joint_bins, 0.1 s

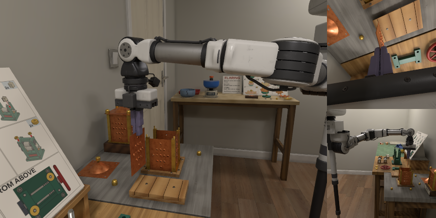R joints -65 99 86 80 -98 -95 -97, 776 241 987, 0 0 -100, -99 15 0, 0. Torso joints 636. Base. Camera 557 794 1188, 24 -94 -23, -97 -24 -2

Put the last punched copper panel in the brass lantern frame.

129 130 124 126 127 123 165 1 129 128 128 128
